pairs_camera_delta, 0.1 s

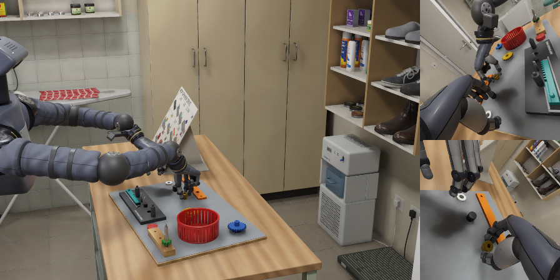R -91 191 1906, 1 95 32, 49 -29 83, 24, tips 15 27 125, 24 66 125, 6 66 125, -10 40 66, -21 39 60. L -209 118 1988, 22 96 17, -80 8 59, 45, tips 15 -17 124, 21 -77 126, 4 -77 125, -12 -78 122, -27 -80 109. Base. Camera 828, -1 -95 -32

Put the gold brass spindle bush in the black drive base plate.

R: position x=+0 y=+0 z=+0 grip=-8 thumb thumb_x=+0 thumb_y=+5 thumb_z=+0 index index_x=+0 index_y=-5 index_z=+0 middle middle_x=+0 middle_y=-5 middle_z=+0 ring ring_x=+0 ring_y=+0 ring_z=+0 little little_x=+1 little_y=+0 little_z=+0 | L: grip=+1 thumb thumb_x=+0 thumb_y=+1 thumb_z=+0 index index_x=+0 index_y=+0 index_z=+0 middle middle_x=+0 middle_y=-1 middle_z=+0 | base forward=+0 left=+0 turn_left=+0.0
